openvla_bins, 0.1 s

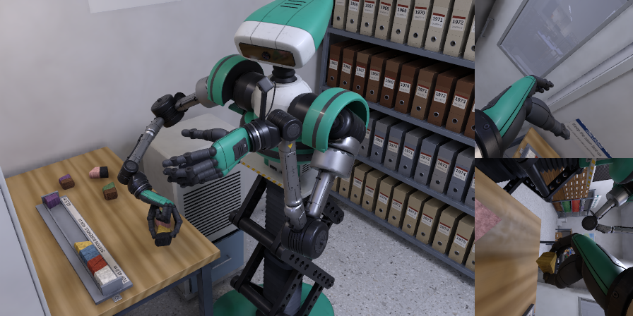R -220 228 1289, 7 97 -24, 99 -9 -6, 41, tips 16 17 124, 24 74 126, 6 73 125, -10 41 58, -21 40 53. L -114 -18 834, -97 1 23, 18 -57 80, 96, tips 15 12 123, 21 -106 124, 4 -106 125, -13 -107 122, -28 -104 102. Base. Camera 924, -1 -86 -51

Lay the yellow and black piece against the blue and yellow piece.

122 127 128 128 142 135 70 128 128 128 128 128 128 128 128 128 127 129 128 128 129 127 128 128 128 128 128 128 255 128 128 128 128 128 128 128 128 128 128 128 128 128 128 128 128 128 128
